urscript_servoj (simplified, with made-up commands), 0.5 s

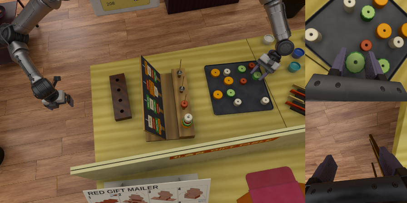R joints 5 61 -24 112 56 -86 31, 376 -413 88, 0 0 -100, 0 100 0, 94. L joints 15 78 -51 66 146 -56 70, 379 612 77, 33 -57 -75, -87 -50 -1, 42. Torso joints 433. Base. Camera 877 36 1047, -41 1 -91, 15 99 -5
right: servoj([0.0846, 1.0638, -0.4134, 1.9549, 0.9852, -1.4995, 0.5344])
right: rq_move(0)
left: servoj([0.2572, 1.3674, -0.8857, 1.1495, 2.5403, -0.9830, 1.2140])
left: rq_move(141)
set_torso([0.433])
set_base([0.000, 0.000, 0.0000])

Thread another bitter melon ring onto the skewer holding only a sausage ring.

left: servoj([0.3353, 1.4497, -0.8728, 1.5270, 2.3534, -0.8895, 1.4876])
left: rq_move(154)
set_base([0.000, 0.000, -0.0002])
